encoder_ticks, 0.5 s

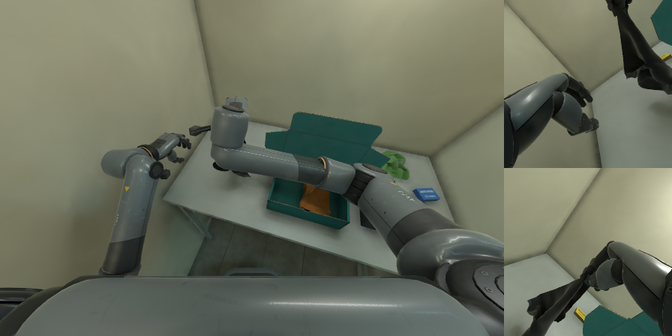R joints 52 23 -62 111 -3 -96 77, 572 56 320, 41 -2 -91, 91 -4 42, 0, tips 12 46 123, 24 48 124, 6 55 128, -12 43 118. L joints -8 18 -1 130 26 -60 -5, 535 256 207, 37 -12 -92, -89 26 -39, 36, tips 16 -21 124, 26 -73 125, 6 -73 124, -15 -73 121. Torso joints 759. Base. Head 0 54. Camera 123 0 684, 58 0 -81, 0 -100 0
2644,2306,1346,3310,2014,954,2927,0,12,46,123,24,48,124,6,55,128,-12,43,118,1955,2254,2042,3525,2348,1363,1992,36,16,-21,124,26,-73,125,6,-73,124,-15,-73,121,759,0,0,2048,2049,2666

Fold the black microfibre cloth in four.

2645,2306,1346,3310,2014,953,2926,0,22,79,104,22,29,114,6,37,119,-13,42,118,1955,2254,2042,3525,2348,1363,1992,36,17,-21,123,26,-73,125,6,-73,124,-15,-73,121,759,0,0,2048,2049,2666
